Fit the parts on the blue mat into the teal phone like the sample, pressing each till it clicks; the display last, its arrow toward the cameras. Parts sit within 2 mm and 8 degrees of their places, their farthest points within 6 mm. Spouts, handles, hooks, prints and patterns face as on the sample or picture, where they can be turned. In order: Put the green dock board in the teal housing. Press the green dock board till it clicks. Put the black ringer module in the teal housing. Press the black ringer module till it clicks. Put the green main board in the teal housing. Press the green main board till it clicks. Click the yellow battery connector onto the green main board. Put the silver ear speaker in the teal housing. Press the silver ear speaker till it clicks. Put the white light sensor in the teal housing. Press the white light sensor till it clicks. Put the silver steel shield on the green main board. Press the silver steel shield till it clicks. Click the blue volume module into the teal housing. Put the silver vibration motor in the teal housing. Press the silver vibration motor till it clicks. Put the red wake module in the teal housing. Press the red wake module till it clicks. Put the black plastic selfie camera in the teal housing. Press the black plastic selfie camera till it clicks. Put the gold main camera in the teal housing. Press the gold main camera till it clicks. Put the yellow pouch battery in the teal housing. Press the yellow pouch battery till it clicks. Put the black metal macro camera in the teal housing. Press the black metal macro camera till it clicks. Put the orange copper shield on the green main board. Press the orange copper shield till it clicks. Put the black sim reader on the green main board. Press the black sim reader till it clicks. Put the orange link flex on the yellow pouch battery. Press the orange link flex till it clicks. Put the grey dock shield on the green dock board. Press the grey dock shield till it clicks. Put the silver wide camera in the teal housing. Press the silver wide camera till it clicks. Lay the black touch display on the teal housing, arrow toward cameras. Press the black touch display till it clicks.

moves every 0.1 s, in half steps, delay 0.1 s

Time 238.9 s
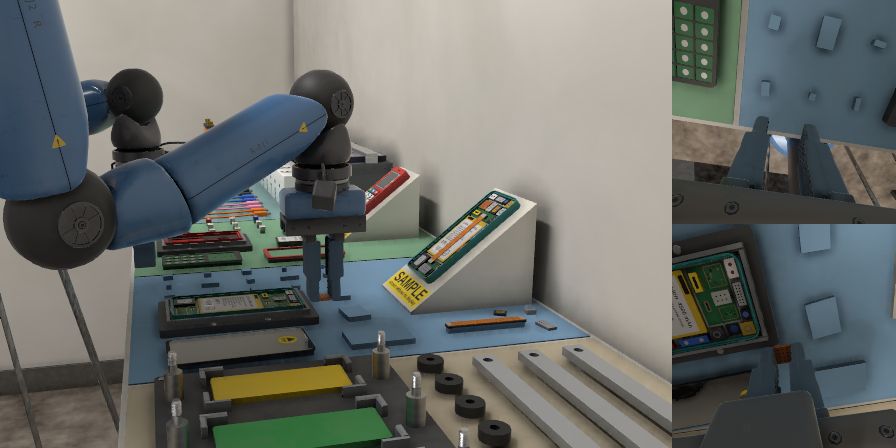C513 R494572466500600499597500523015e436535416 L431572505500600500524500403030e354521523

R442502558
R455504545
R470504528
R485504513
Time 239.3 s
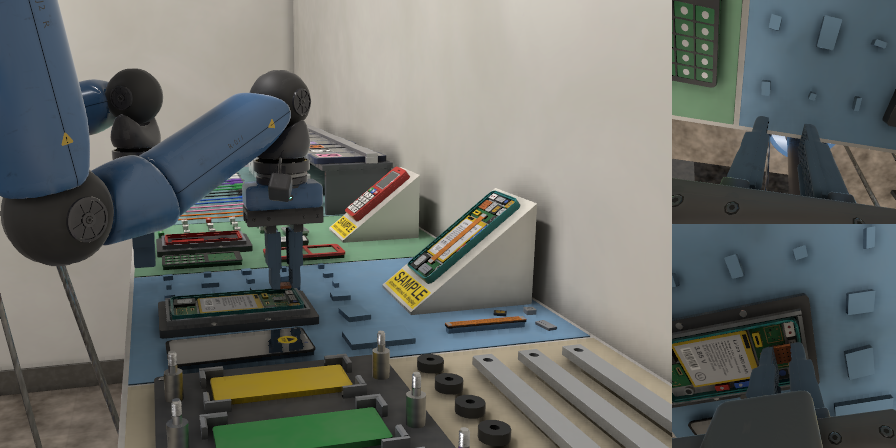C513 R482572479501600499597500523015e435535418 L431572505500600500524500403030e354521523

R496502504
hold
hold
R502504500502498500500
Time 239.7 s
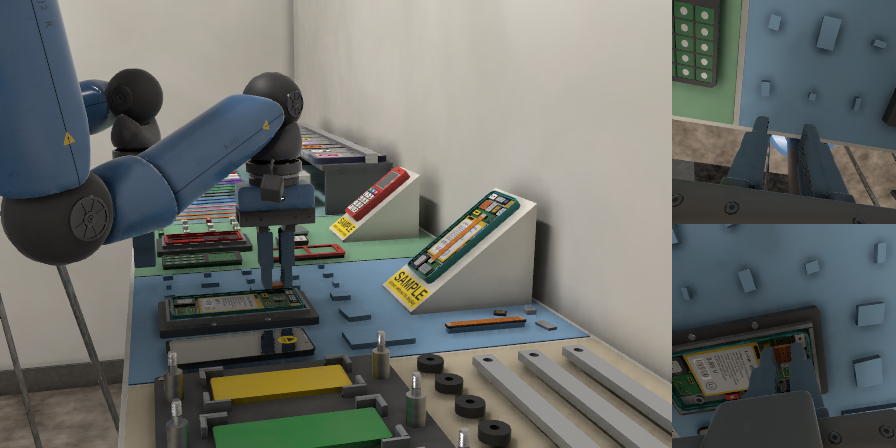C513 R480573481500600499597500523015e435535418 L431572505500600500524500403030e354521523

R502510500
R500512500
R500510500
R500506500
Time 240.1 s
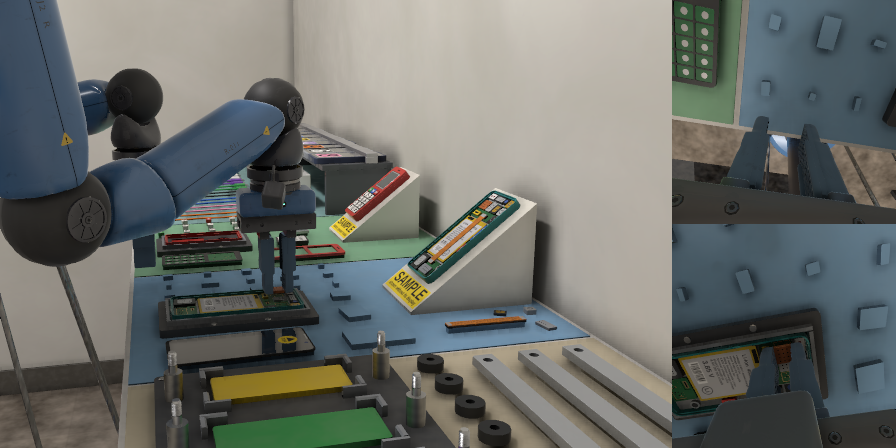C513 R480575481500600500597500524015e434535418 L431572505500600500524500403030e354521523

R500504500500500500510
R500502500500500500506
hold
R500500500
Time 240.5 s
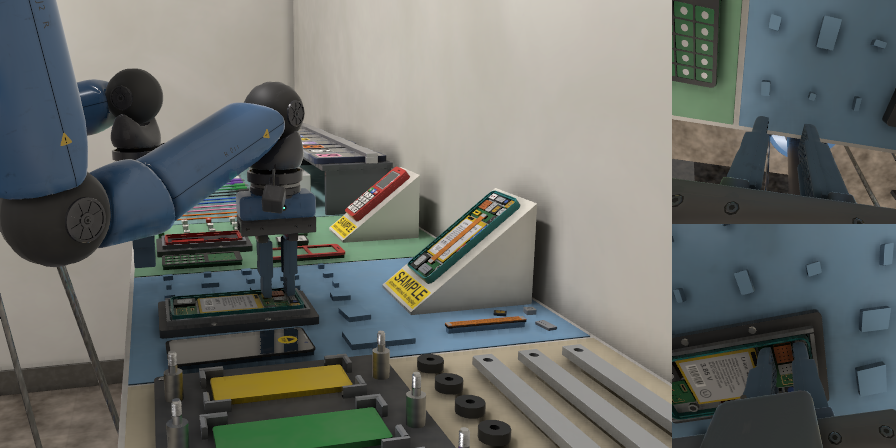C513 R480576481500600500597500524024e434535418 L431572505500600500524500403030e354521523

hold
hold
hold
R500494500
R500490500500500500479
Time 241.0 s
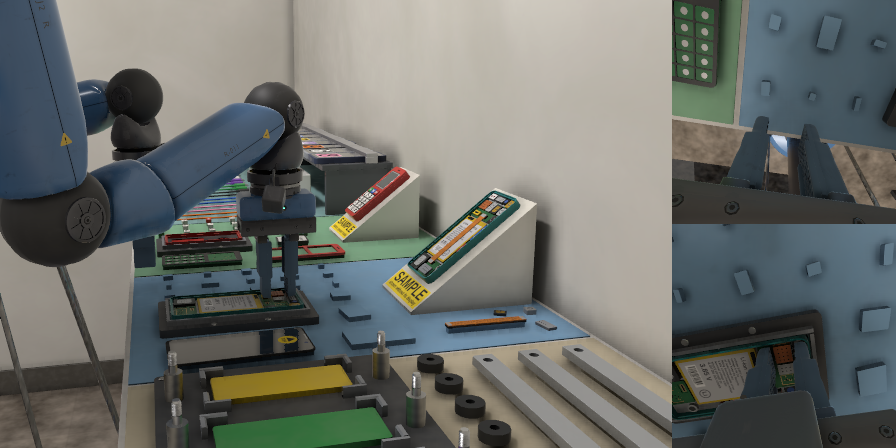C513 R480576481500600500597500524021e434535418 L431572505500600500524500403030e354521523

R500492498
R500498496
hold
hold
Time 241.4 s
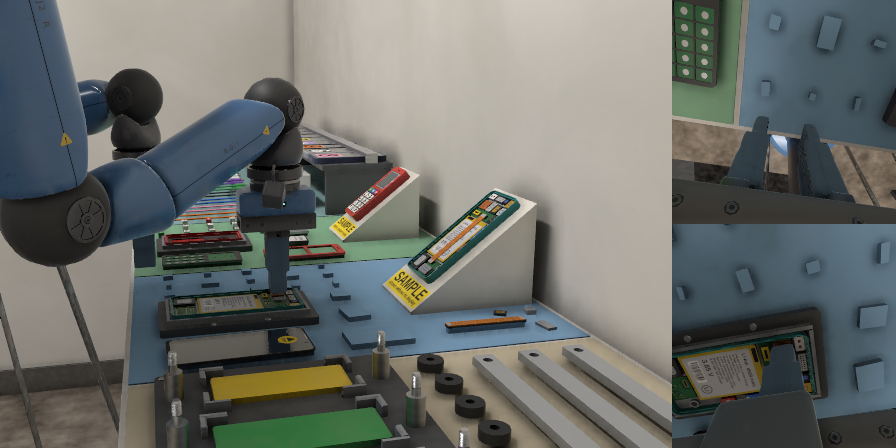C513 R480575480500600500597500524000e434535418 L431572505500600500524500403030e354521523

R500504500
R500506500
R500510500
R500514500
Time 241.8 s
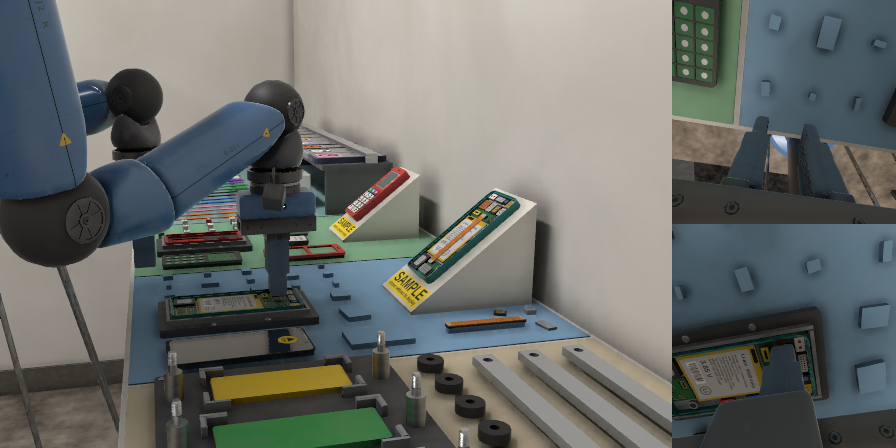C513 R480575480500600500597500524000e434535417 L431572505500600500524500403030e354521523

R500518500
R500522500
R500522498
hold
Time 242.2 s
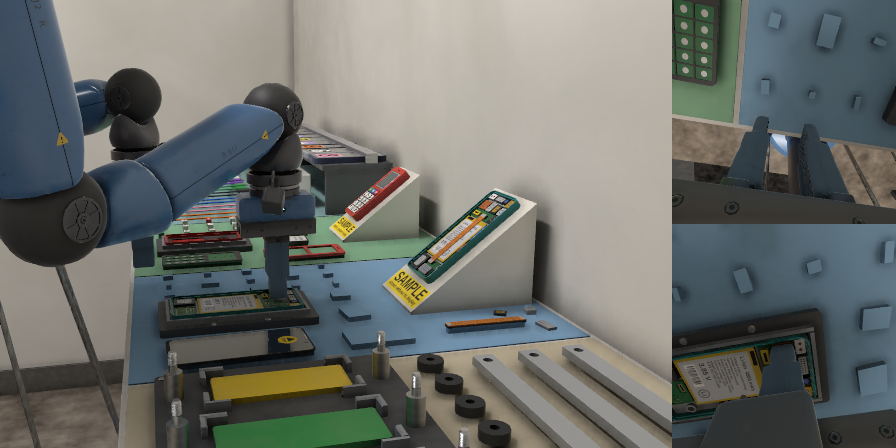C513 R480576480501600500597499524000e434535417 L431572504500600500524500403030e354521523

hold
R500510498
R500498498
R500488500
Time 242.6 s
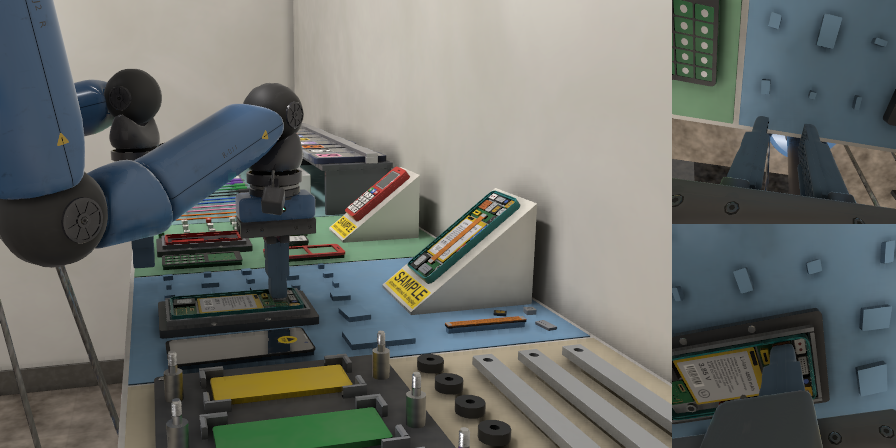C513 R480576480501600500597499524000e434535417 L431572505500600500524500403030e354521523

R502480498500500500540
R509480485500500500540
R518484469500500500540
R539492456500500500540
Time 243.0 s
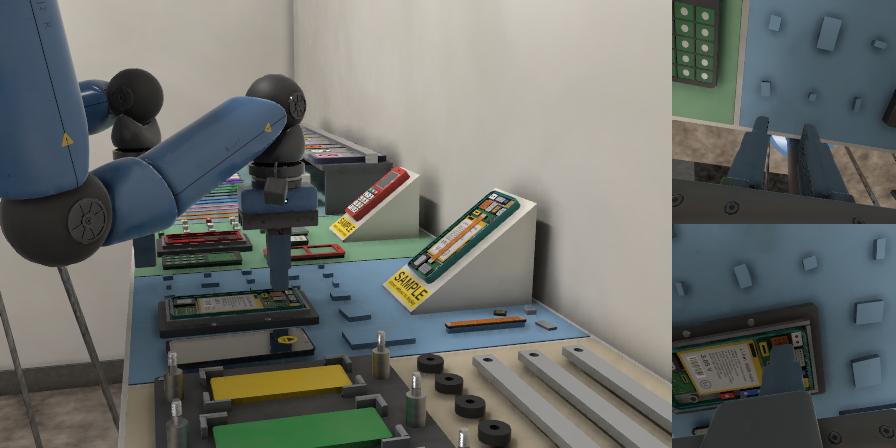C513 R481573479500600500597500524000e435535417 L431572505500600500524500403030e354522523

R559496452500500500540
R577500457500500500540
R588500468498500500540
R594500480498500500540
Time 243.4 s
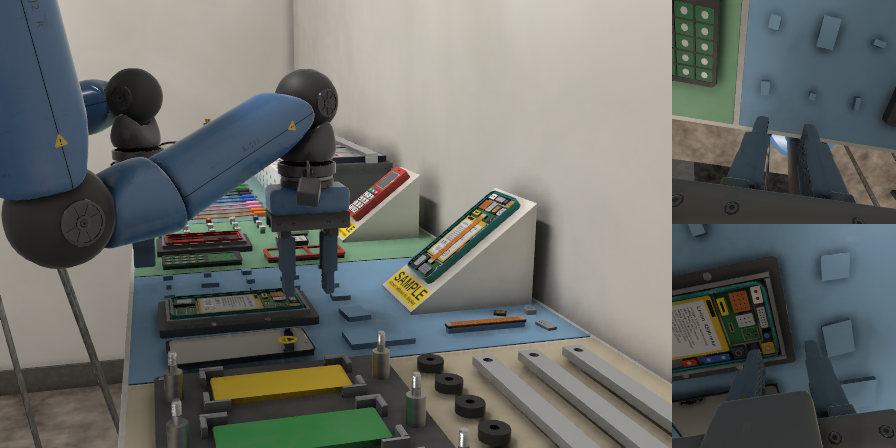C513 R493572469500600501597500524046e437535417 L431572505500600500524500403030e354521523

R595500490500500498531
R596498498500500498500
R596498504
R598500508
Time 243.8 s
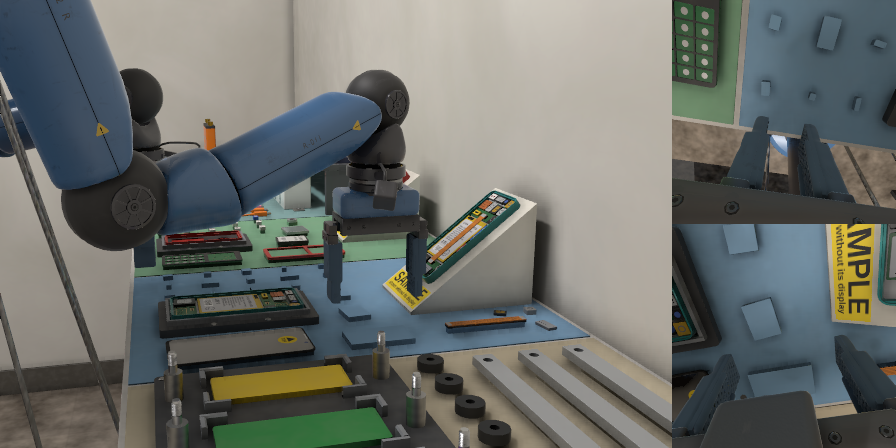C513 R514572466500600500597500524092e449532422 L431572505500600500524500403030e354521523

R595500512
R587500516
R577504515
R559506512
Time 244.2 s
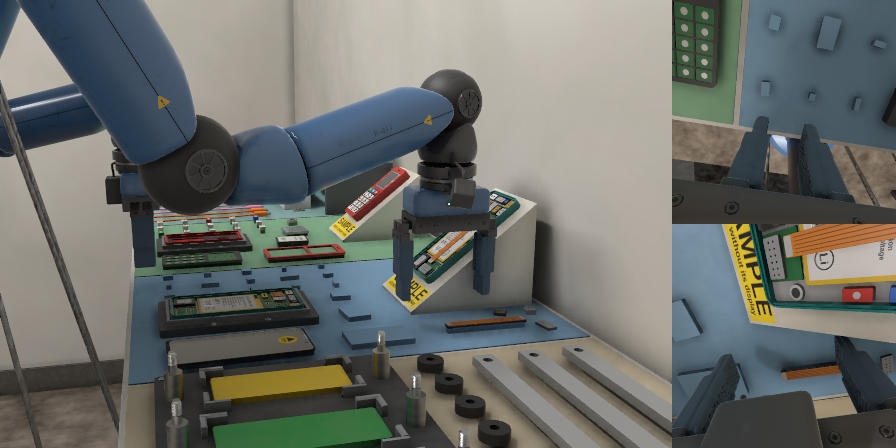C513 R534572468499600500597501525092e466524429 L431572505500600500524500403030e354521523

R538504508
R518502505
hold
hold
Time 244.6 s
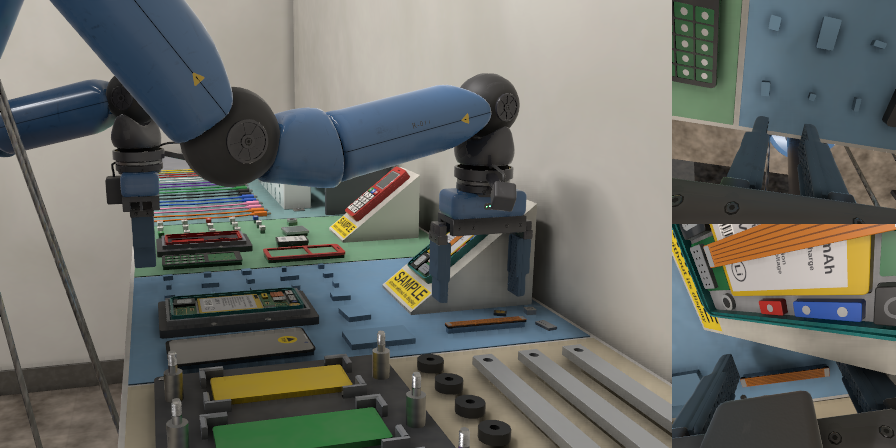C513 R544573470500600500597500524092e473519432 L431572505500600500524500403030e354521523

hold
R500516500
R500530500
R500530500
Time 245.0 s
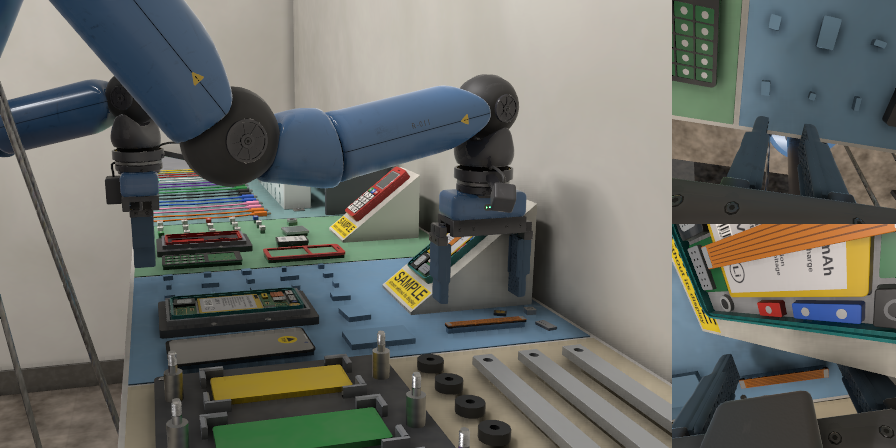C513 R543575470500600500597500524092e473519432 L431572505500600500524500403030e354521523

R500522500
R500512500
R498506500
R494502500
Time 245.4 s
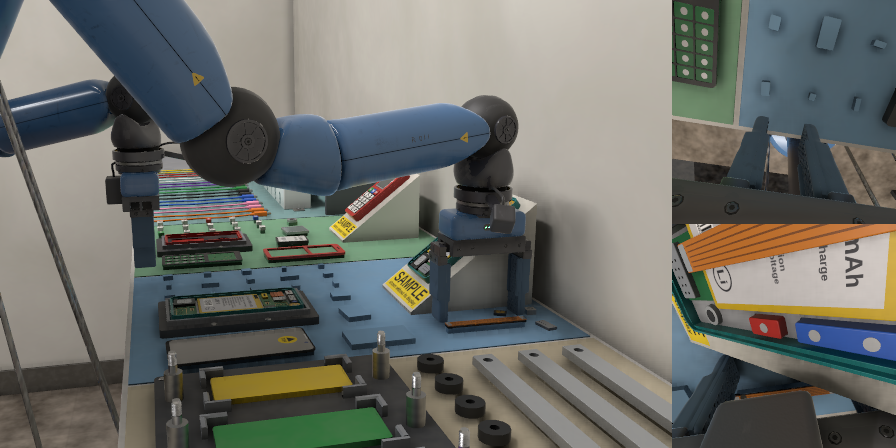C513 R544580470500600500597500524092e473519432 L431572505500600500524500403030e354521523

R490502497
R484500495
R476500494
R472500492
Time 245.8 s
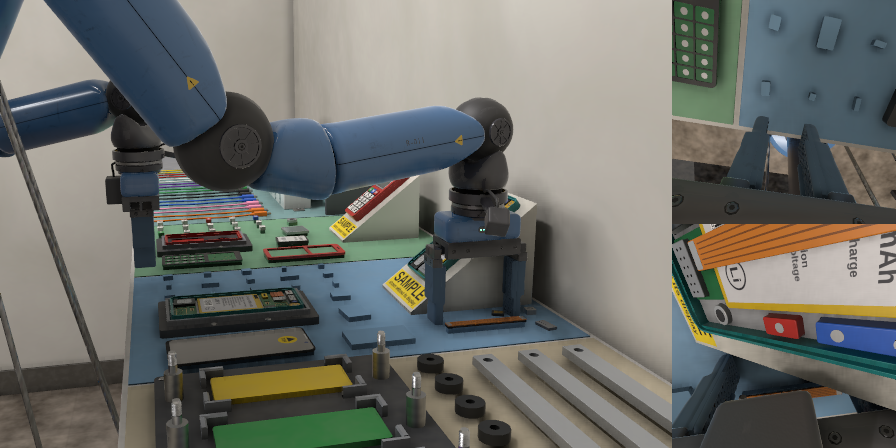C513 R541580469500600500597500524092e471521431 L431572505500600500524500403030e354521523

R472498492
R474500494
R478500495
R484500495
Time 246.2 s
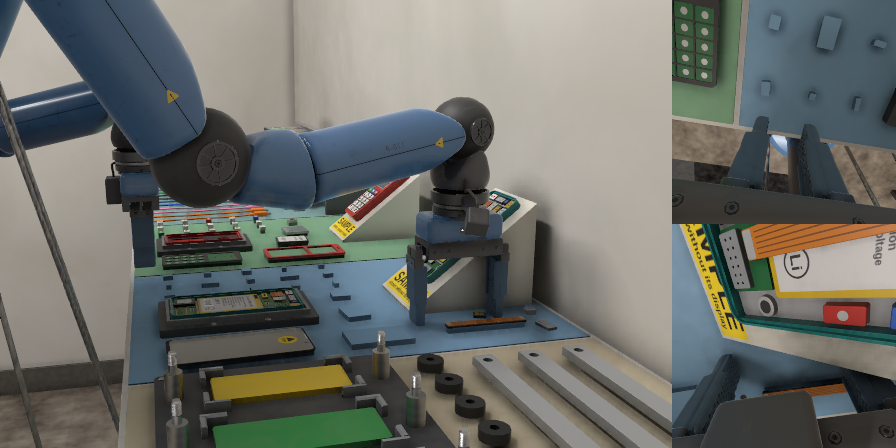C513 R536580468500600500597500524092e466524429 L431572505500600500524500403030e354521523

R490500497
R498498500
R504490500
R504474500
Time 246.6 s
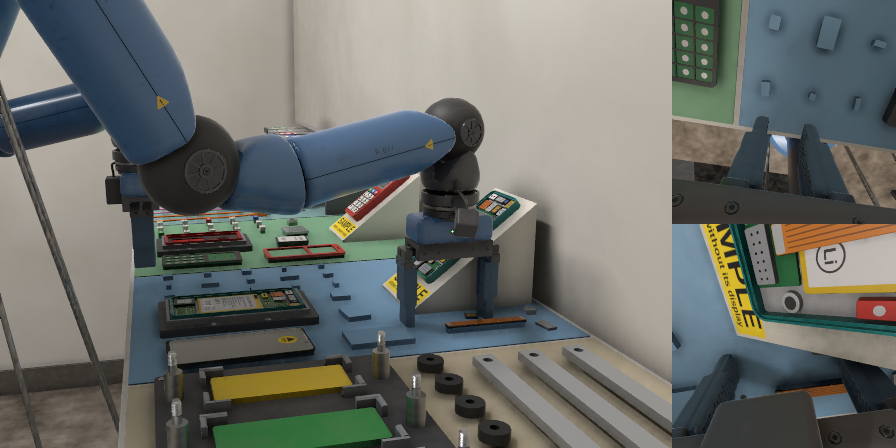C513 R533580467500600500597500524092e464525428 L431572505500600500524500403030e354521523

R508462501500500500460
R534470504500500500460
R558486508500500500460
R544494507500500500460
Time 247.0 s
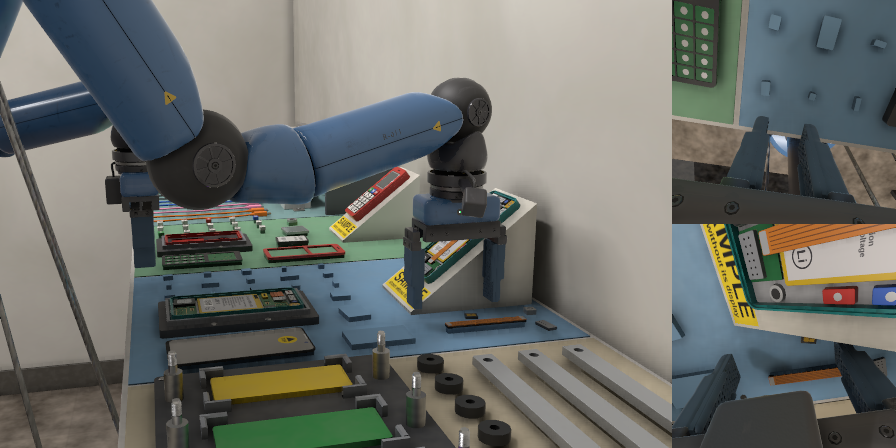C513 R537574468500600500597500524083e467523429 L431572505500600500524500403030e354521523

R516498501500500500460
R502500500500500500473
hold
hold
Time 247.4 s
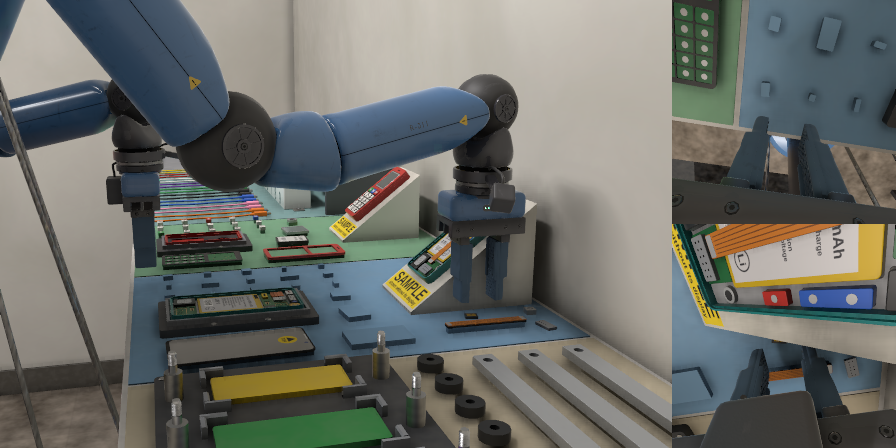C513 R543574468500600500597500524028e472520431 L431572505500600500524500403030e354521523

hold
hold
R498504498500508500500
R496506498500518500500
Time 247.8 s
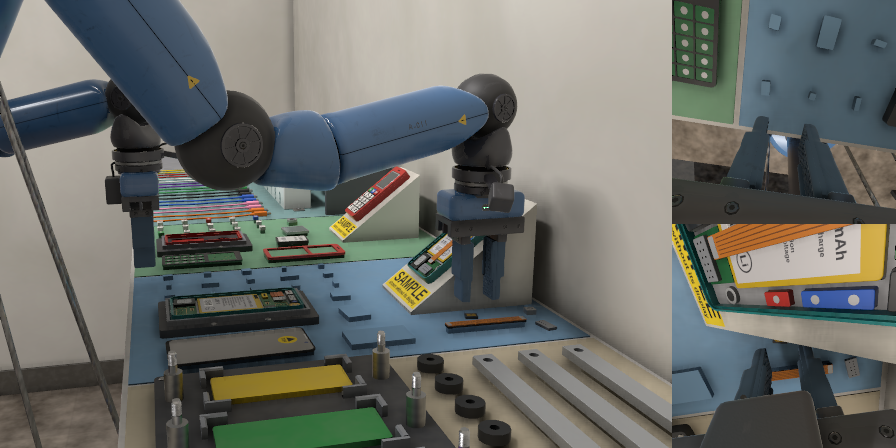C513 R543573468500600500597500524028e472520431 L431572505500600500524500403030e354521523

R496508498500526500500
R496510498500528500500
R496510498500524500500
R496508500500518500500
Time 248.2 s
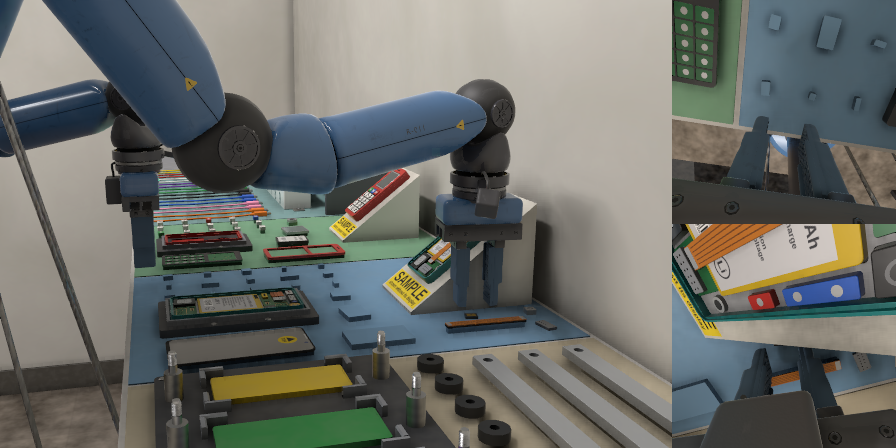C513 R542575468500600500600500507028e471521431 L431572505500600500524500403030e354521523

R498516500500510500500
R500524500
R500520500
R500508500
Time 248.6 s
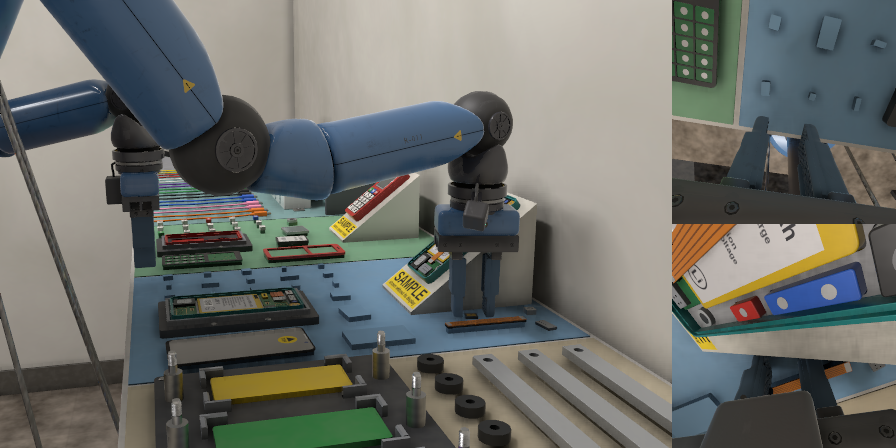C513 R541579468500600500600500499028e471521430 L431572505500600500524500403030e354521523

R500502500
R500500500500500500472
hold
hold
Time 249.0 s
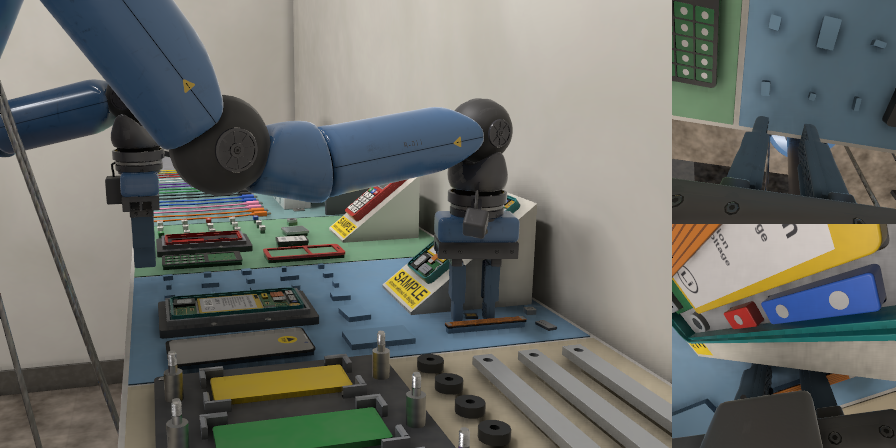C513 R541580468500600500600500499028e471521430 L431572505500600500524500403030e354521523

hold
hold
hold
R500496500
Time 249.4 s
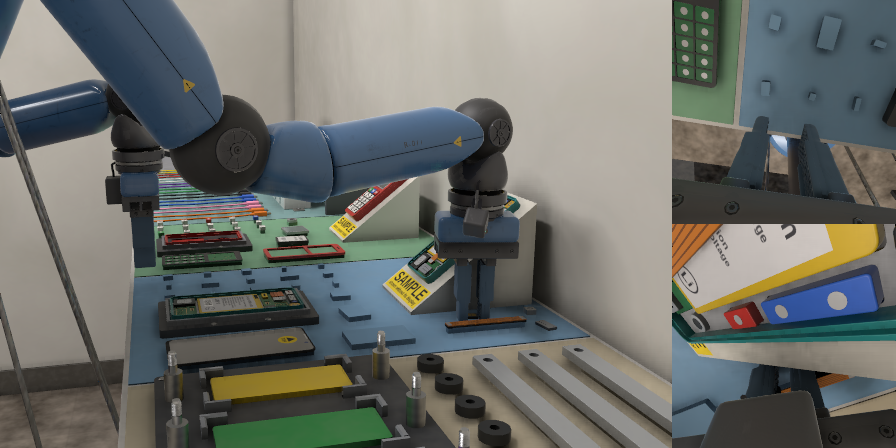C513 R541580468500600500600500499015e471521430 L431572505500600500524500403030e354521523

R500480500
R498466498
R485466491500498500500
R465474484500496500500
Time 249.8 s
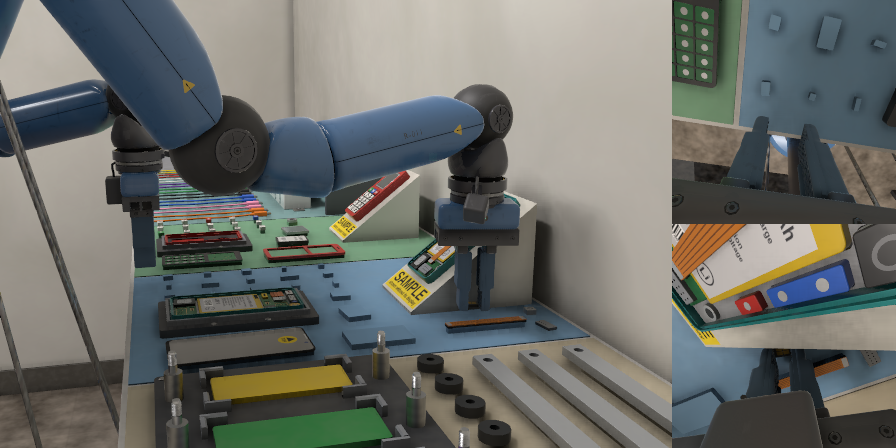C513 R541575468500600500600500499015e471521430 L431572505500600500524500403030e354521523

R441482480500492500500
R421490483500490500500
R406496490500488500500
R400500499500488502500
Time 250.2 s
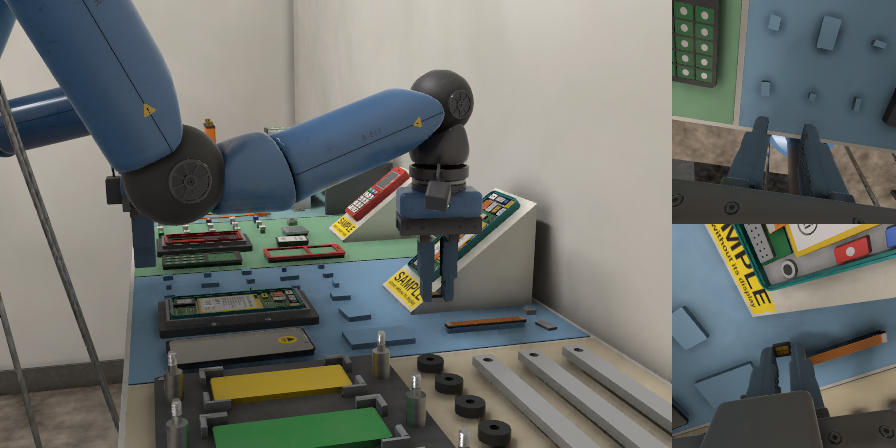C513 R527572464501600500600499505015e460527426 L431572505500600500524500403030e354521523

R399502505500488502500
R401502511500488502500
R401500515500488500500
R401500517500488500500
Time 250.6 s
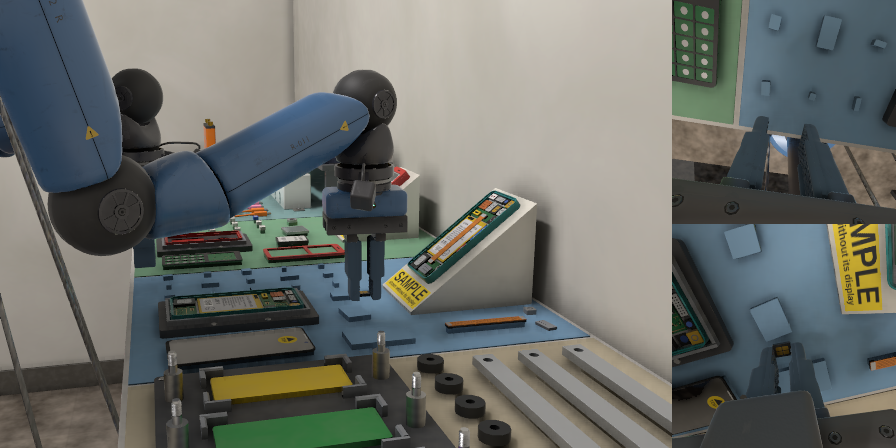C513 R505572466501600500599499514015e445533420 L431572505500600500524500403030e354521523

R409502518500488502500
R419504517500490502500
R439504514500492502500
R459506509
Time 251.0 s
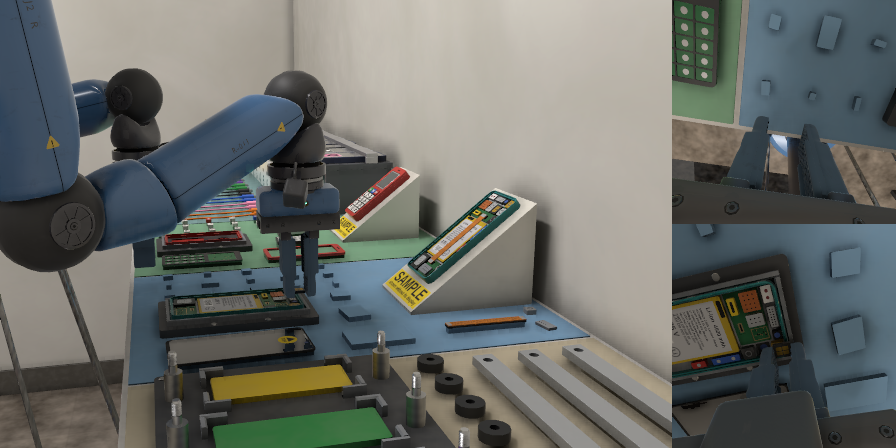C513 R486572470501600500597499522015e434536415 L431572505500600500524500403030e354521523

R482504505500498502500
R494502502
hold
hold
R502504500
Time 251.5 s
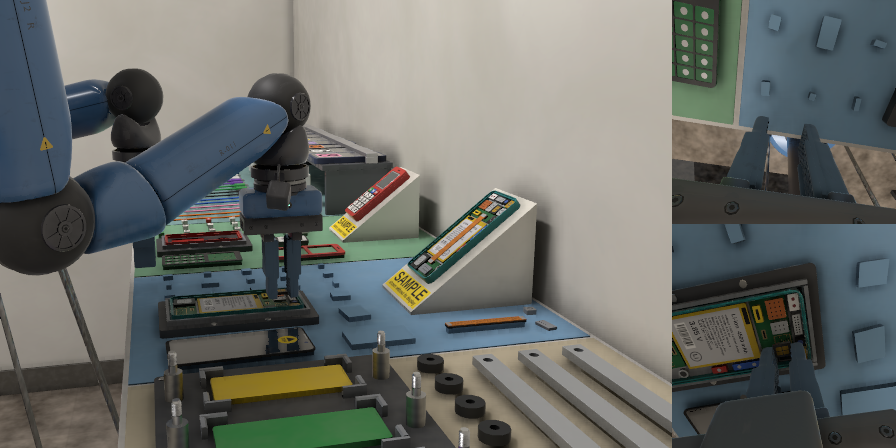C513 R482573471500600500597500524015e432536413 L431572505500600500524500403030e354521523

R502510500500498500500
R500510500
R500508500
R500506500
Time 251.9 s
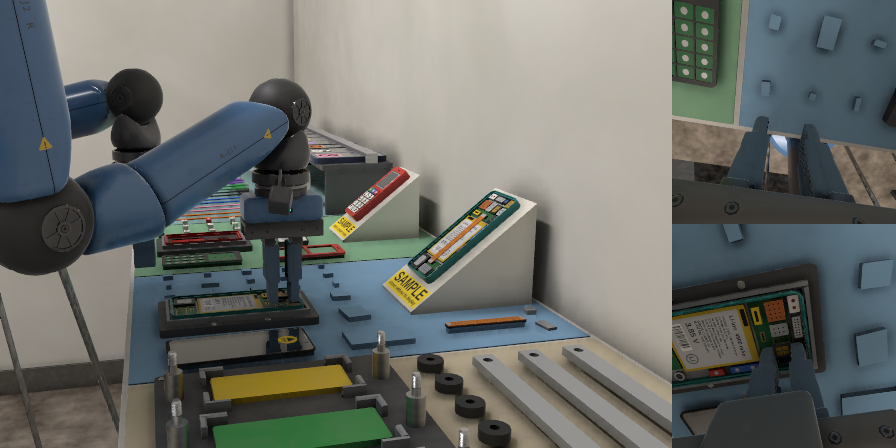C513 R482575471500600500597500525015e432536413 L431572505500600500524500403030e354521523

R500504498500500498510
R500502500500500498506
R500500500500500500500
hold
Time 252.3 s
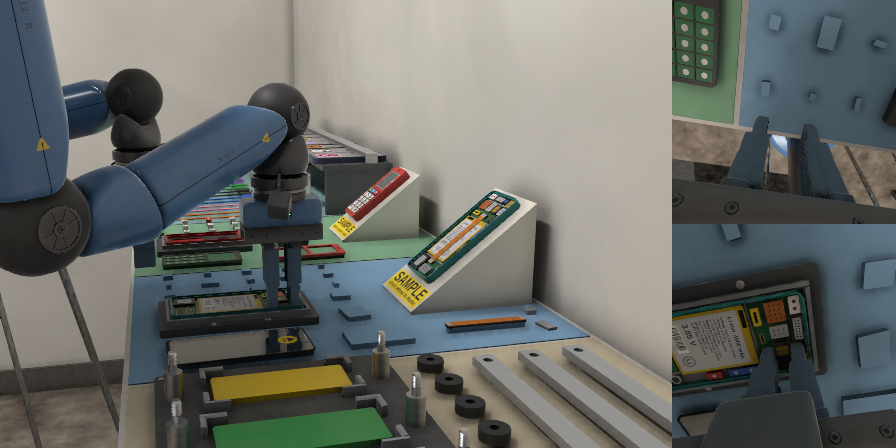C513 R482576471500600500597500525015e431536412 L431572505500600500524500403030e354521523

hold
hold
hold
R500494500
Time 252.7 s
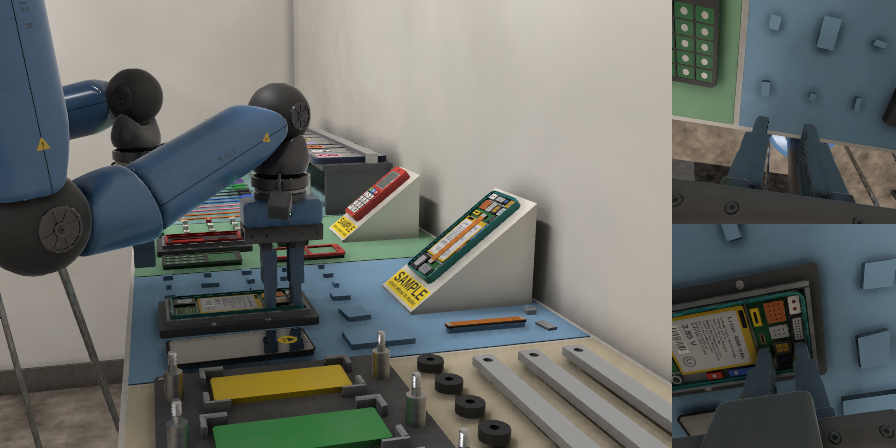C513 R482576471500600500597500525021e431536412 L431572505500600500524500403030e354521523

R500490502500500500479
R497494514
R492500526
R495500520
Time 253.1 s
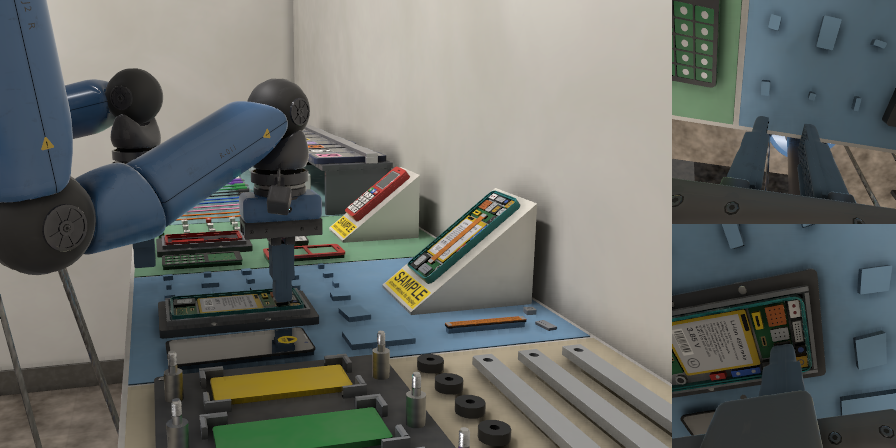C513 R482575473500600500597500525000e432536413 L431572505500600500524500403030e354521523

R498500506
R500502500
R500506500
R500512500
